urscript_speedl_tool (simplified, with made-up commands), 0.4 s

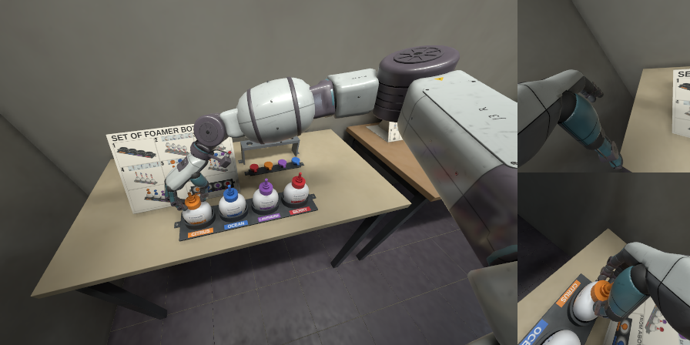R -217 456 346, 0 100 0, -91 0 -41, 39, tips 22 27 153, 34 87 155, 8 87 154. L -563 176 257, 0 100 -1, 84 -1 -54, 119, tips 21 14 152, 30 -130 154, 6 -130 154. Base. Head -14 44. Camera 577, 0 69 72, 100 0 0

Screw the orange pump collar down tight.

right: speedl(in_tool([0.000, 0.001, 0.007, 0.00, 0.01, 0.78]), a=5)
right: rq_move(203)
right: set_thumb([0.000, 0.000, 0.000])
right: set_index([0.000, 0.000, 0.000])
right: set_middle([0.000, 0.000, 0.000])
left: speedl(in_tool([0.000, 0.000, 0.000, 0.00, 0.00, 0.00]), a=5)
left: rq_move(0)
left: set_thumb([0.000, 0.000, 0.000])
left: set_index([0.000, 0.000, 0.000])
left: set_middle([0.000, 0.000, 0.000])
set_base([0.000, 0.000, 0.000])
set_head([0.00, 0.00])
